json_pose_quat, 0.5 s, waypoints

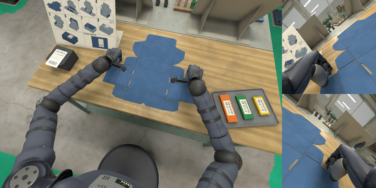R 705 -206 871, 31 0 -95, 95 0 31, 0, tips 21 44 81, 17 48 125, 6 44 74, -10 40 66, -22 39 60. L 702 208 870, 31 0 -95, -95 0 -31, 0, tips 21 -45 81, 17 -47 124, 6 -44 74, -10 -40 66, -22 -39 60. Base. Camera 254 -60 1527, 37 11 -92, 28 -96 -1
{"right": {"position": [0.705, -0.206, 0.871], "rotation": [0.110, 0.697, 0.700, 0.110], "gripper": 0.000, "thumb": [0.021, 0.044, 0.081], "index": [0.017, 0.048, 0.125], "middle": [0.006, 0.044, 0.074], "ring": [-0.010, 0.040, 0.066], "little": [-0.022, 0.039, 0.060]}, "left": {"position": [0.702, 0.208, 0.870], "rotation": [0.110, -0.699, 0.698, -0.111], "gripper": 0.000, "thumb": [0.021, -0.045, 0.081], "index": [0.017, -0.047, 0.124], "middle": [0.006, -0.044, 0.074], "ring": [-0.010, -0.040, 0.066], "little": [-0.022, -0.039, 0.060]}, "base": [0.000, 0.000, 0.000]}

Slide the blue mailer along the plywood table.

{"right": {"position": [0.705, -0.206, 0.860], "index": [0.018, 0.048, 0.125]}, "left": {"position": [0.702, 0.208, 0.859], "thumb": [0.021, -0.044, 0.081], "index": [0.017, -0.048, 0.124], "middle": [0.006, -0.043, 0.075], "ring": [-0.010, -0.040, 0.067], "little": [-0.022, -0.038, 0.061]}}
